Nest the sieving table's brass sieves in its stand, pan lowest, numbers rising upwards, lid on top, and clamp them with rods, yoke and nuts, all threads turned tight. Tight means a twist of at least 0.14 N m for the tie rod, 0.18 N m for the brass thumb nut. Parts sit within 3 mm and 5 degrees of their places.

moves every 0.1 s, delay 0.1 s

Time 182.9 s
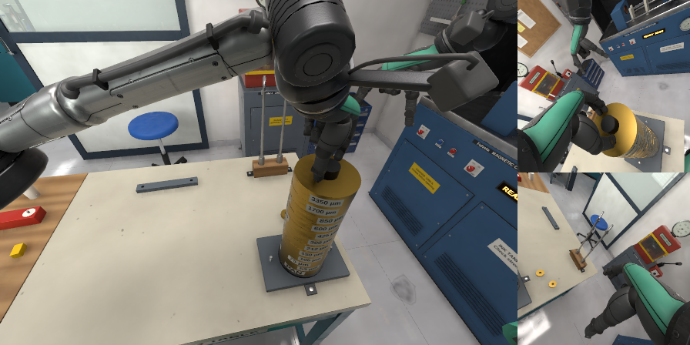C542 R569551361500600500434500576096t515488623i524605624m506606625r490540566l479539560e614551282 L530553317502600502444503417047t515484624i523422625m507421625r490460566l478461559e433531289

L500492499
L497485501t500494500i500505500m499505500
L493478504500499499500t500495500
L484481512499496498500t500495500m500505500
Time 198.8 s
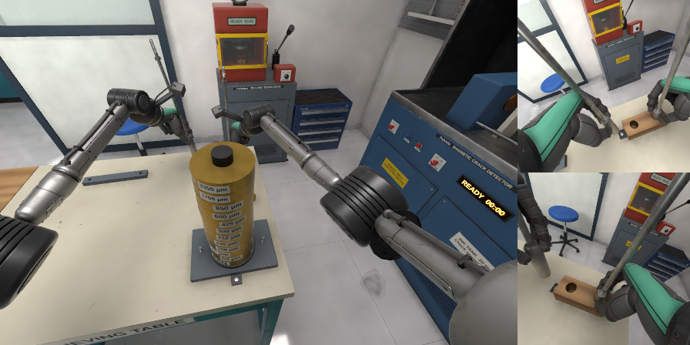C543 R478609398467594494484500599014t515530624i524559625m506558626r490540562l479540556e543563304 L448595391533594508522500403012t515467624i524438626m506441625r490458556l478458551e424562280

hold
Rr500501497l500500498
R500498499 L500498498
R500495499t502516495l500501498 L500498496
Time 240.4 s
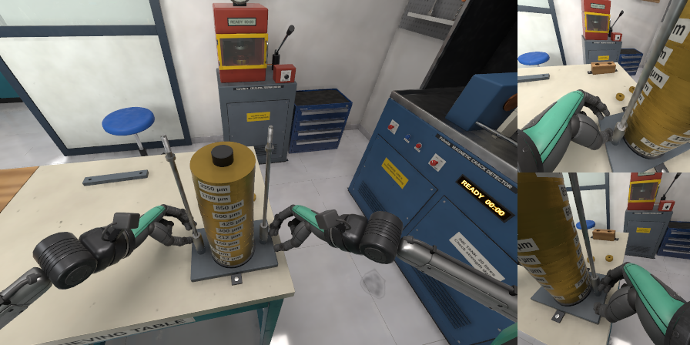C543 R514608316437577488481500598024t515526625i523563624m506567625r490540566l479540559e619574247 L464610318563577512519500402023t515471624i524433625m506432625r490460566l479461560e392579216

Ri501504501
Ri501504501 Lt501503501
Ri501504501 Lt501503501
Ri501505501 L501501500
Lt501503501
Ri501506501 Lt502503501
Lt502504501
Ri501507501 L501501499
R493500515 L501501483
R483500534i502508501 L502501462t502504501
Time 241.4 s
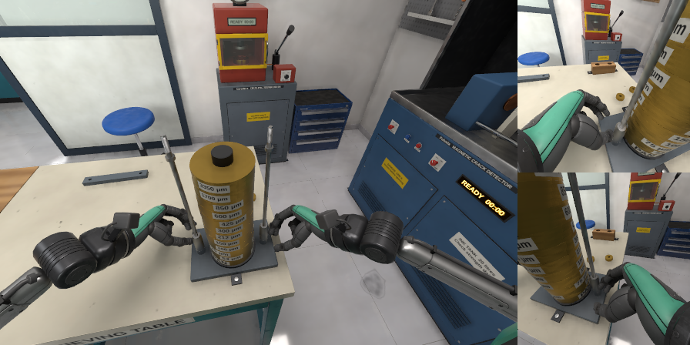C543 R515608316437577488481500598025t515526625i523565625m506567625r490540566l479540559e619573247 L464610318563577512519500402025t514473624i524433625m506432625r490460566l479461560e392579216

R478498532 L507501466t501500500
R478498515 L512501488t499498499
R484500502i499498500 L518501500i499507499
R485502498t508509500i499495500 L522501502i500509498
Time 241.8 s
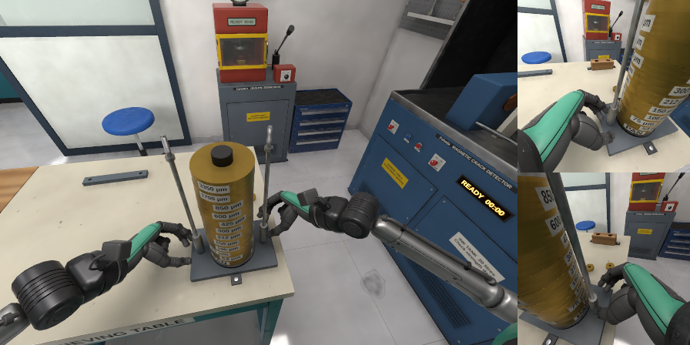C543 R508607326437577487480500598036t508519625i525572626m506567625r490540566l479540559e611581256 L466610308563577513520501402031t516475625i523426626m506432625r490460566l479461560e391576208

R493501486t511514499 L521501514i501512498
R506499470t508516498 L515501530i500516497
R516499471t503508498 L507500528i500512498
R519500487t499500500 L492498513i500500501
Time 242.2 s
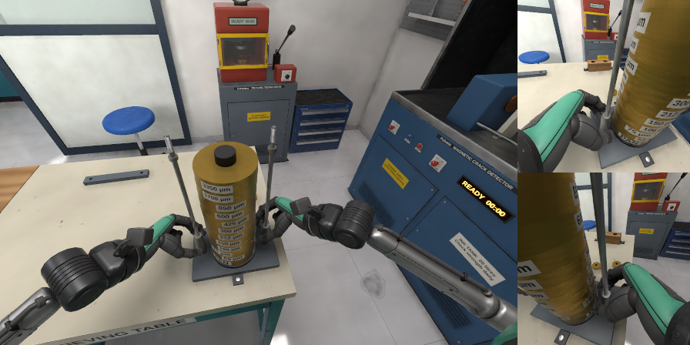C543 R507608318437577488481500598027t518529624i524568626m507574627r490540566l479540559e613581249 L472611316563577512519500402027t515476624i523437624m506432625r490460566l479461560e397585217

R518501497t497497501i499496499m499488497 L483499503t500495499i500496501
R518500498t497496501i497489498m499486496 L479499501t498491499i500495501
R507501511i496484497m500488496 L482498486t496486498
R490501530i497481496m500498499 L491499465t497483498
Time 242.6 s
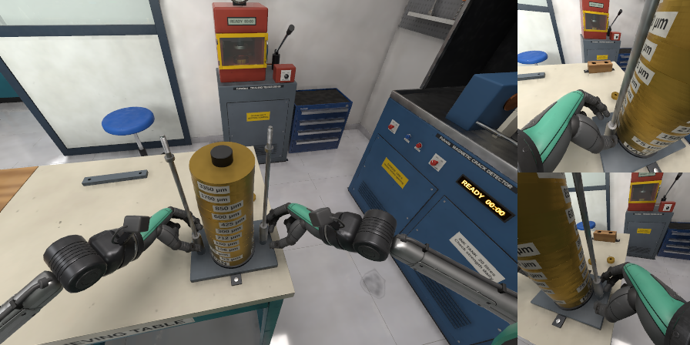C543 R513608317437577488481499598032t515527624i526580627m506567625r490540566l479540559e617575248 L467611317563577512519500402037t517485625i523434625m506432625r490460566l479461560e394581216

R480500529i499488497m500502501 L504501468t499493499e491485476
R482499513i500499500m500503502 L513500488t500501500e503503495
R485500502t504505500i501505502m500502501 L519500500t501504501e511516506
R486501499t508510500i501506502 L523501502i501509499e514519509
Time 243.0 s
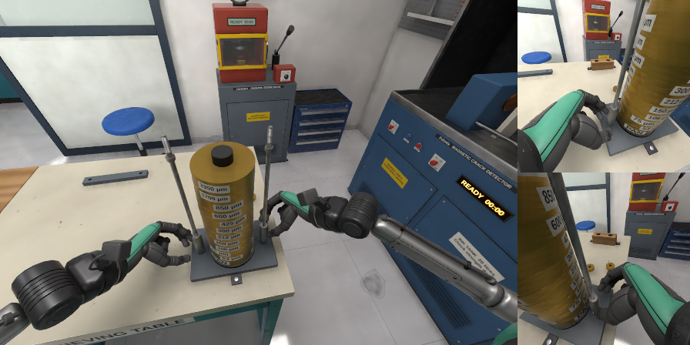C543 R508608326437577487480500598030t508518625i523561623m506566625r490540566l479540559e611581256 L466611308563577513520501402027t514470624i523426626m506432625r490460566l479461560e391576208

R494501486t512514499 L520501514i501512498
R506499469t509518498 L515500530i500516498
R516499470t503509498 L508500529i499512498m501498503
R519499488t499500500 L493499513i500501500
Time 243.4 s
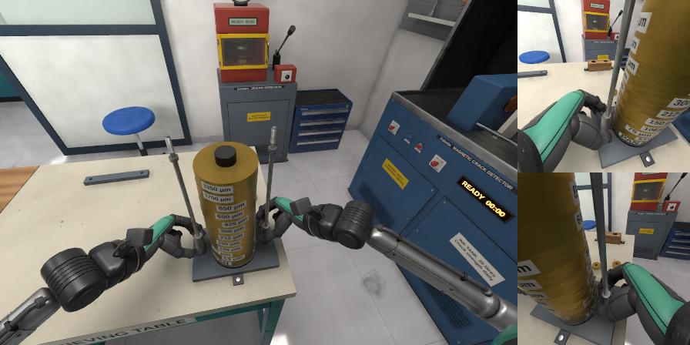C543 R507608320437577488481500598024t517528624i524567625m506568625r490540566l479540559e612582252 L472611314563577512520500402026t515474625i524434625m506432625r490460566l479461560e397584215

R519501498t497496501m499488497 L483499502t499495499i500496501
R520501499i497490498m499484496e518476498 L479499501t497491498i500495501
R509501511i496484497m500487496 L483498487t495487498
R490501529t499499500i497482497m500498499 L491499465t496483497
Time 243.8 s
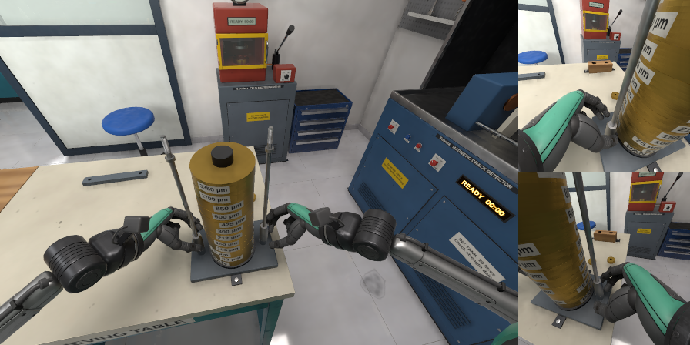C543 R513608317437577488481499598031t516528624i526580627m506568625r490540566l479540559e618574249 L467611317563576512519500402037t518485626i523434625m506432626r490460566l479461560e394581216

R480500529i499489498m500503501 L503500467t499492499m500500499
R482499513i500500501 L512500488t501501500
R485499502i501504501 L519500500i500506499
R485502499t509508500i501505501 L523501502t501503501i501508499
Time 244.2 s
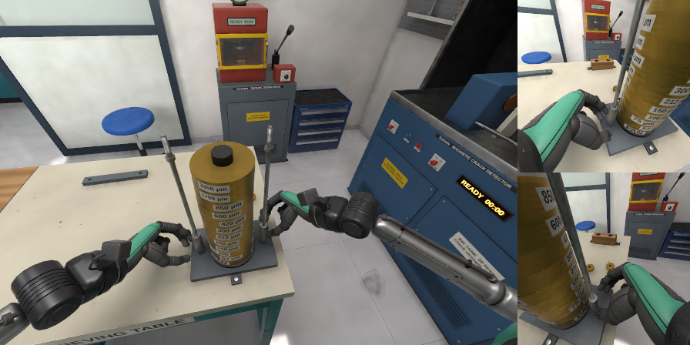C543 R508607326437577487480500598030t508519624i523562624m506567625r490540566l479540559e612580257 L466610308562577513520501402026t514470624i522426626m506432625r490460566l479461560e391577208

R493501486t512512499 L521501514t500502501i503509499
R507500469t511517498 L518501531i504510499
R518500471t503507499 L509499529i502511498m501496503
R520500488t498500501 L497499514i500501500m501495503
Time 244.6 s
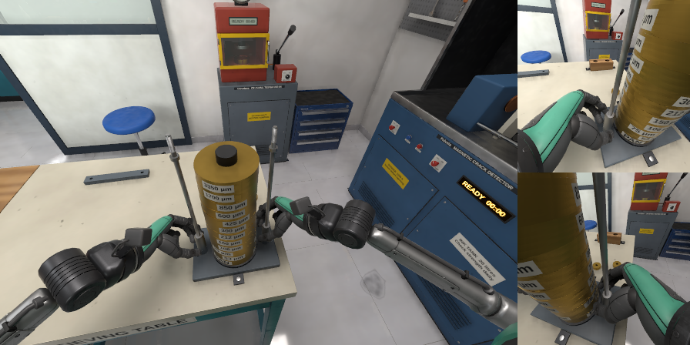C543 R507608319437577488481500598025t517528624i524568625m506567625r490540566l479540559e613581253 L471611314563576513520500402024t515474625i524434625m505437623r490460566l479461560e398584214

R520501498t497497501m499488497 L484499503t501494499i499497501m500499501
R520501498i497490498m499484496 L479499502t500490498i499496501
R515500503t499498500i496484497m499488496 L484498500501496501500t496486498
R507500511i497482497m500498499 L493499497501490500500t495482497
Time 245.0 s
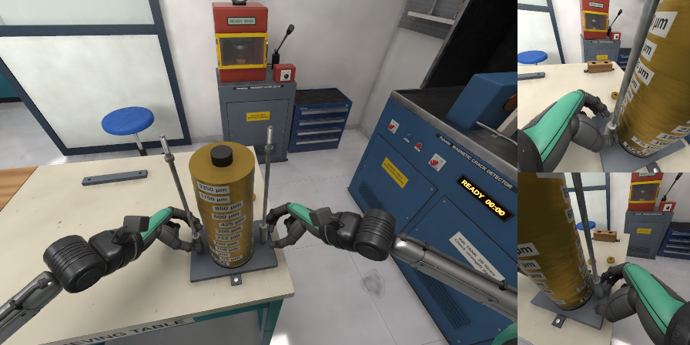C543 R514608317437577488481500598029t516527624i524576626m506565625r490540566l479540559e619572249 L466611317563577512519500402037t517485626i523434625m506432626r490460566l479461560e394581215

R501500514499497500500i499487498m500503501 L500501494500485500500t499484497
R499501511499493500500i500500501 L503502492500482500500t501489498e521519483
R498501507500489500500i501505501 L505501490500481500500e526521482
R497501505500487500500 L505501490500481500500t503496499
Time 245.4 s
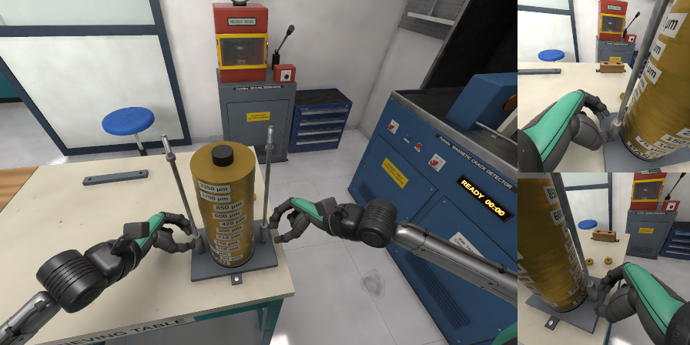C543 R514608321438577483474501597024t515526624i523563625m506567625r490540566l479540559e619570255 L466611314559577526540500408021t512468623i523433625m506432626r490460566l479461560e402588207

R496501505500485500500 L505501490500480500500t504500500
R495501506500484500500 L505501490500480500500t504503501
R495500505500486500500 L505501491499482500500t503504501
R496499503500488500500 L504501492499484500500t500506502
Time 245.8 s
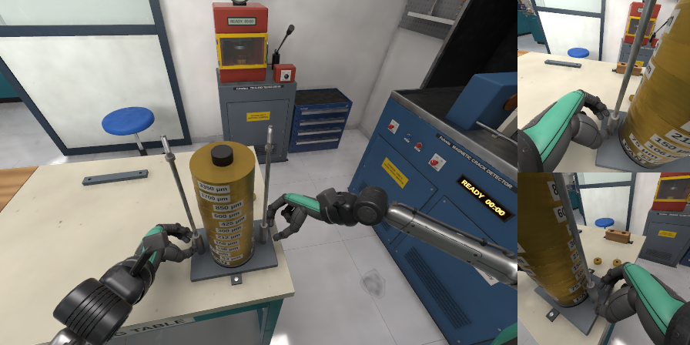C543 R512609323443577471456500590026t515526624i523567625m506567625r490540566l479540559e617570261 L467611311551576540561500421019t515466623i523433625m506432626r490460566l479461560e413595202

R495500500500493500500 L505500497500489500500t499506501
R492500497 L507500503
R493500496 L505500505
R497499498500500500500
